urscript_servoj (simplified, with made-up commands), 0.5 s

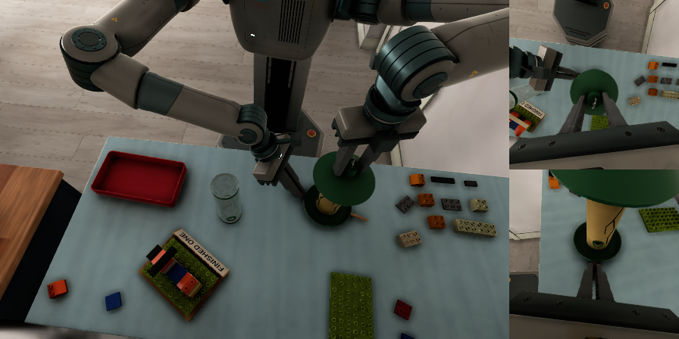R joints 95 12 -107 108 -103 41 22, 526 169 23, 9 55 -83, 99 -16 0, 7. L joints 128 45 -114 110 116 -86 81, 540 253 223, 0 0 -100, -39 92 0, 40. Torso joints 552. Camera 868 135 725, -47 -12 -87, -26 97 1
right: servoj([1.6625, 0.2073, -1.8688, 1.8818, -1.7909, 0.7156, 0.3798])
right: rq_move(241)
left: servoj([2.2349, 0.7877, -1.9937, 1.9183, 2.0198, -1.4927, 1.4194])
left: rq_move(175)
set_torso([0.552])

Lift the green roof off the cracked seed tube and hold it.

right: servoj([1.6606, 0.2083, -1.8690, 1.8829, -1.7968, 0.7136, 0.3837])
right: rq_move(255)
left: servoj([2.1144, 0.8159, -1.8274, 1.9187, 1.9633, -1.5890, 0.2231])
